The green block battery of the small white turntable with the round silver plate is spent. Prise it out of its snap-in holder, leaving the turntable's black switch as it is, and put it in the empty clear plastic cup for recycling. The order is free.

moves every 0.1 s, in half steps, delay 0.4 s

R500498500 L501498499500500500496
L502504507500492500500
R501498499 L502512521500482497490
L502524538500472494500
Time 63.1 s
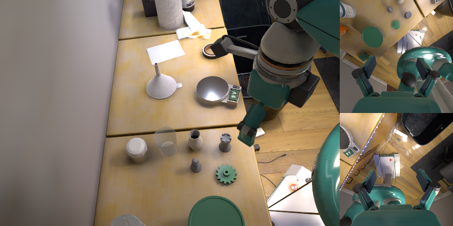C555 R574631431500600500570500572096e636566394 L525601309500600500569500572096e572555256

L502532549500466494494
L503538554500464494500
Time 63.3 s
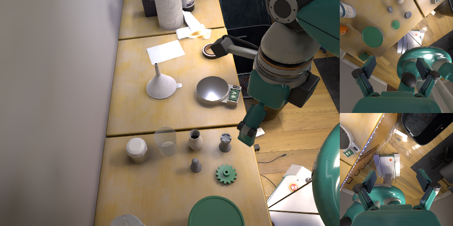C555 R574631431500600500570500572096e636566394 L525602310500600500566500575090e571555256

L502538555503464494493
L502538555503462494500
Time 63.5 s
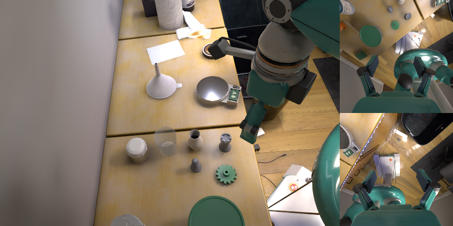C555 R575631431500600500570500572096e636566394 L525604313502600500560499580086e569555258

L503538554500462494493
L503540554500462494500
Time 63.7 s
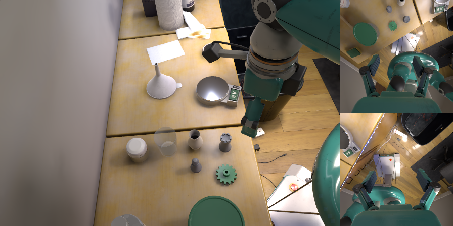C555 R574631431500600500570500572096e636566394 L525609320504600500546498589079e567555262

L502540552503464494493
L503540551503464494500
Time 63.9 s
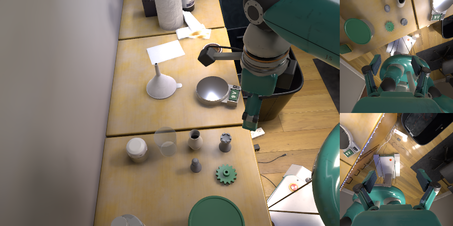C555 R574631431500600500570500572096e636566394 L525613325506600501536497593074e564555266

L503542551500464494494
L502542552500462494500
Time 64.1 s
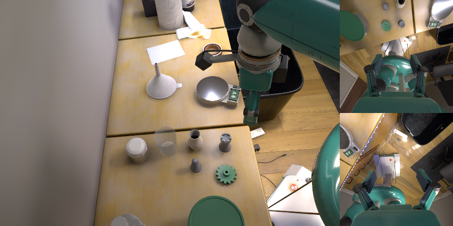C555 R574631431500600500570500572096e636566394 L525617331508600502523497597069e561555270

L502542552503462494493
L502542549503464494500
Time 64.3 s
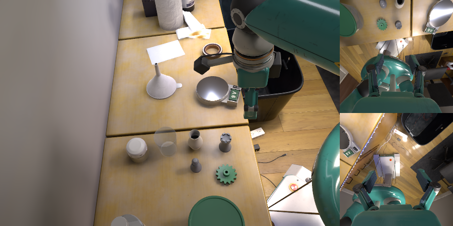C555 R574631431500600500570500572096e636566394 L526622336510599503509496599063e559556274

L503542548501464496493
L502544549501462496500
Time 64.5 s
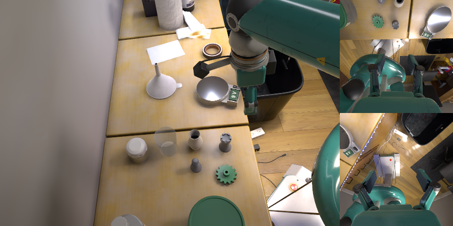C555 R574631431500600500570500572096e636566394 L526627342512599504495496600058e556557279

L502544549501462493494
L501546548501464493500
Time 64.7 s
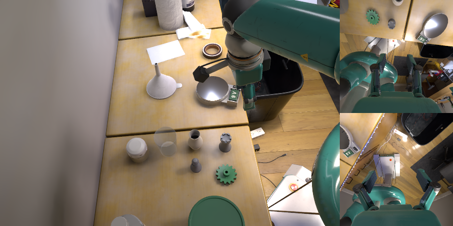C555 R574631431500600500570500572096e636566394 L526632347513599507482496598051e554558283

L502546547501464496494
L502546547501462496500
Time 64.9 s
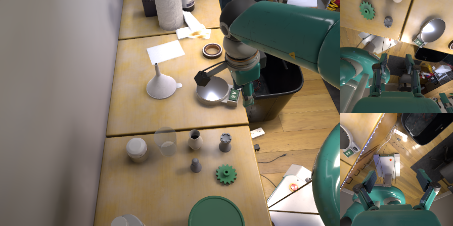C555 R574631431500600500570500572096e636566394 L526636353514599508468496595046e552559287

L503546545501462496495
L502548544503464494500
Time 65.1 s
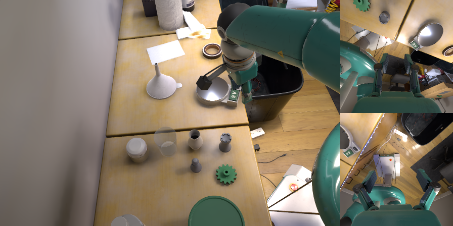C555 R574631431500600500570500572096e636566394 L526642358515598510455497589040e549561292

L502550544501464493500
L502550541500462494500
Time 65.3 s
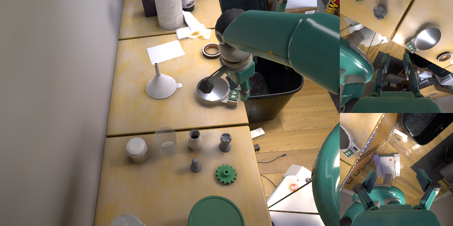C555 R574631431500600500570500572096e636566394 L527648365515598513440499580033e547563296

L502552541501462496500
L503548537501462496500
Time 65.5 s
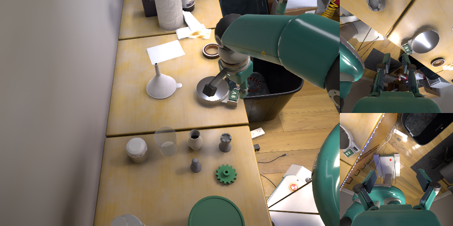C555 R574631431500600500570500572096e636566394 L527654369516598516430500572030e546565300

L500544531503462494500
L500534523501468496500
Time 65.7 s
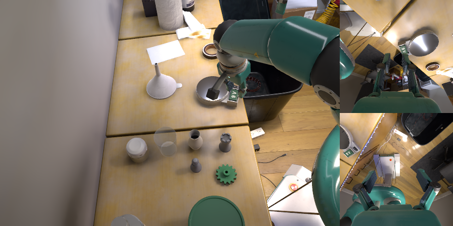C555 R574631431500600500570500572096e636566394 L527660374515597517421502561030e544568305

L502528516501474496500
L502516510500482497500
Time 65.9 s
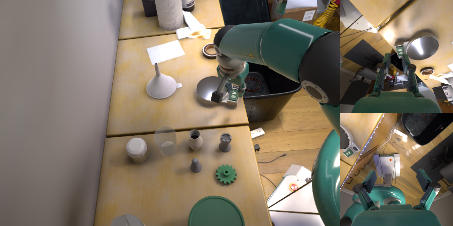C555 R574631431500600500570500572096e636566394 L527664377515597519415503552030e542571308

hold
hold
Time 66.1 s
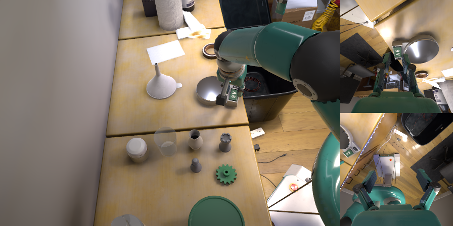C555 R574631431500600500570500572096e636566394 L527668380514597521409504541030e541573311

hold
hold
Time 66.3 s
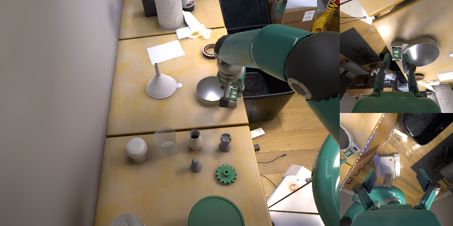C555 R574631431500600500570500572096e636566394 L527671381514597522406506534030e540574312

hold
L501494499
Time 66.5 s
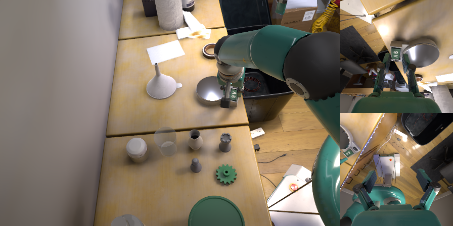C555 R574631431500600500570500572096e636566394 L527671381514597522406506534030e540574312

hold
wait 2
L507510501
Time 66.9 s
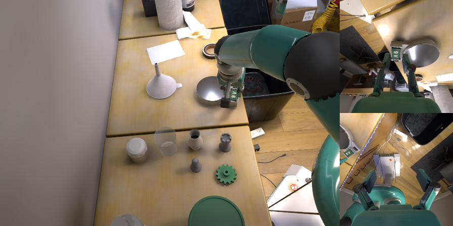C555 R574631431500600500570500572096e636566394 L527670381514597522406506534030e540574312

L511522503
L509524503
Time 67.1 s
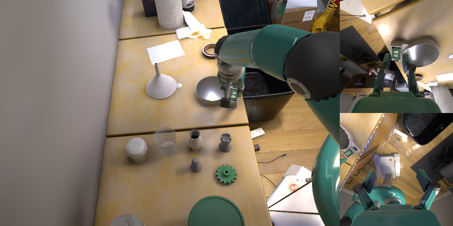C555 R574631431500600500570500572096e636566394 L527670381514597522406506534030e541574312

L504518501
L501514499
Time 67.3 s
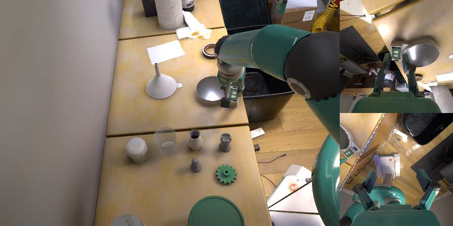C555 R574631431500600500570500572096e636566394 L528672381514597522406506534030e540574312

L501512499
L501512499
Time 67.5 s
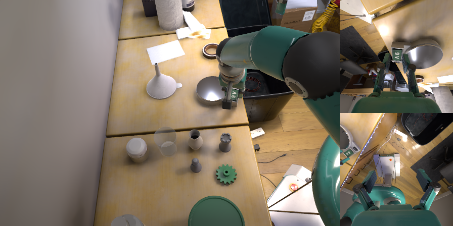C555 R574631431500600500570500572096e636566394 L528674382514597522406506534030e540575314

L500510500
hold
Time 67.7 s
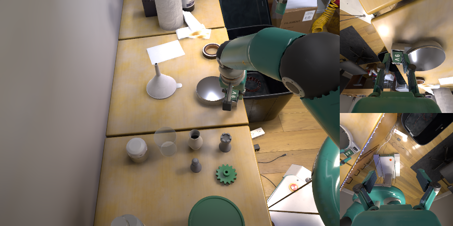C555 R574631431500600500570500572096e636566394 L528676382514597522406506534030e540576314

L501502499
L501502499500500500470
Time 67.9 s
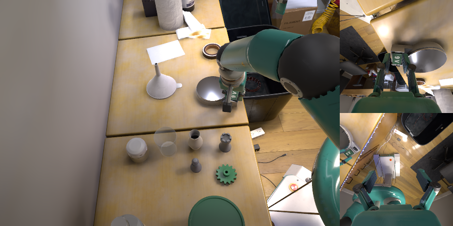C555 R574631431500600500570500572096e636566394 L529677382514597522406506534030e539577315

hold
L499502499
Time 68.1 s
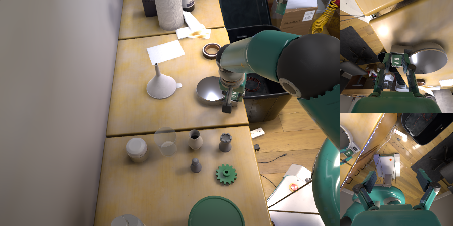C555 R575631431500600500570500572096e636566394 L529678382514597522406505534030e539577315

hold
hold
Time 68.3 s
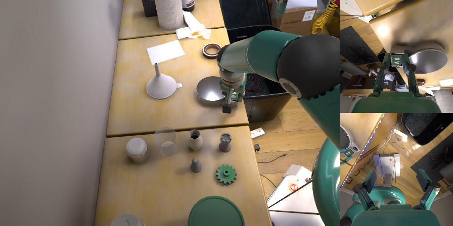C555 R575631431500600500570500572096e636566394 L529678382513596523406505534030e539577315

hold
hold
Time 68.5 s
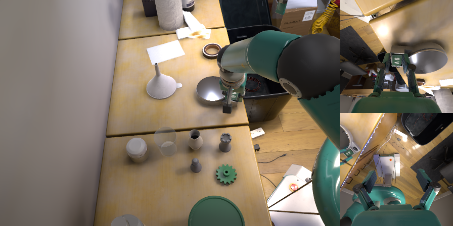C555 R575631431500600500570500572096e636566394 L528678382513596523406505534026e539577315

hold
L501502499496500493500
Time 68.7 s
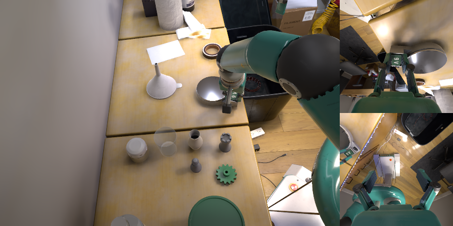C555 R575631431500600500570500572096e636566394 L528678382514596523406505534025e539577315

L499502499494500486500
L499500499491500477500
L497500500490500473500
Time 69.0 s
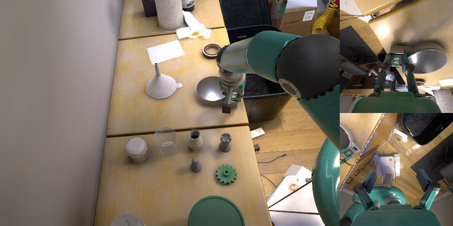C555 R575631431500600500570500572096e636566394 L528678382514596523406505534025e539577315

L497498500488500472500
L497498500490500470500
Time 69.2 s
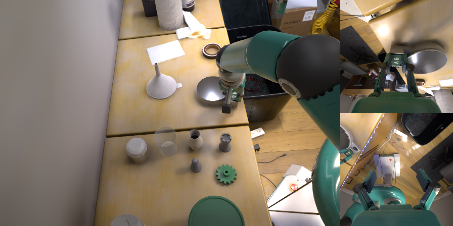C555 R575631431500600500570500572096e636566394 L528678382516596522406508534025e538578316

L496498501490500470500
L496498501488500472500
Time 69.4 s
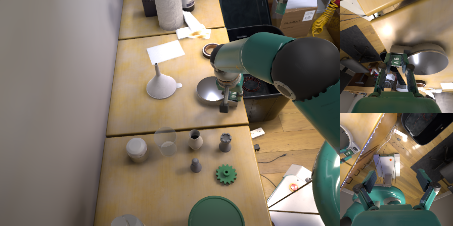C555 R575631431500600500570500572096e636566394 L528677382527595518408520534025e536581317

L496498501490500473500
L497498503490500476500
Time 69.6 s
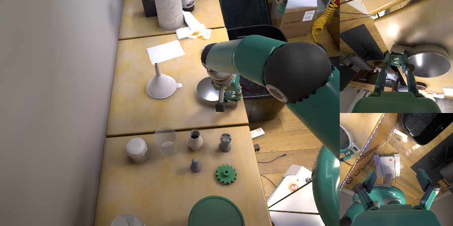C555 R575631431500600500570500572096e636566394 L528677382534593515410527533025e534585319

L499494501494500486500
L500486500
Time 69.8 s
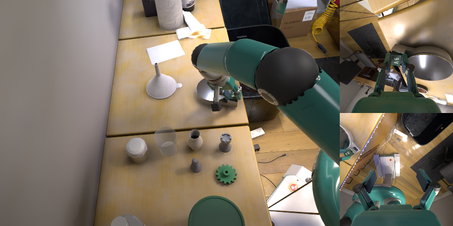C555 R575631431500600500570500572096e636566394 L527676382544589512413538532025e531589321

L501474499
R501496499 L501468499
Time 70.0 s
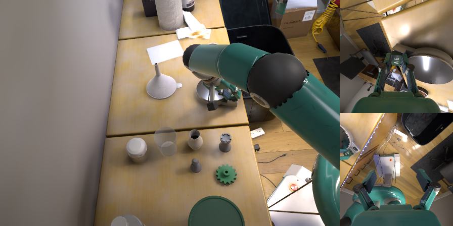C555 R574631431500600500570500572096e636566394 L527676382554584508419549531025e529594323

L501476499
L500490500499500499500
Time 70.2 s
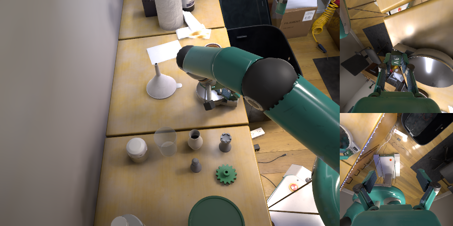C555 R574631431500600500570500572096e636566394 L526675382556583507420551530025e529595323

L500496500
hold
